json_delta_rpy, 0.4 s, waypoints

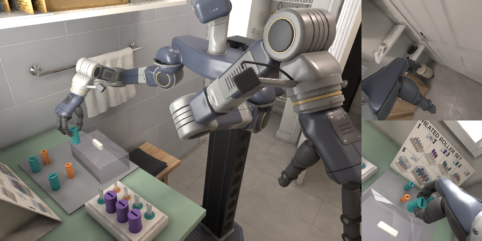R 493 -262 195, 0 1 -100, 98 20 0, 23, tips 15 27 124, 24 66 125, 6 66 125, -10 43 56, -22 42 51. L 420 546 456, -1 0 -100, -26 -97 0, 96, tips 15 12 123, 21 -106 124, 4 -106 125, -13 -107 122, -28 -104 102. Base. Camera 725 605 736, -57 -64 -51, -76 65 3

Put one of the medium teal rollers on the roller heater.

{"right": {"position": {"x": -12.1, "y": 74.7, "z": 0.3}, "rotation": {"roll": 0.6, "pitch": -0.1, "yaw": 16.9}, "grip": 0.09, "thumb": {"thumb_x": 1.0, "thumb_y": 12.7, "thumb_z": -3.0}, "index": {"index_x": -1.2, "index_y": -6.3, "index_z": -1.3}, "middle": {"middle_x": 0.0, "middle_y": -5.8, "middle_z": -1.8}, "ring": {"ring_x": -0.1, "ring_y": 0.2, "ring_z": -0.4}, "little": {"little_x": 0.4, "little_y": 0.0, "little_z": 0.1}}, "left": {"position": {"x": 0.2, "y": -0.2, "z": -0.1}}, "base": {"forward": 0.2, "left": 0.0, "turn_left": 0.0}}
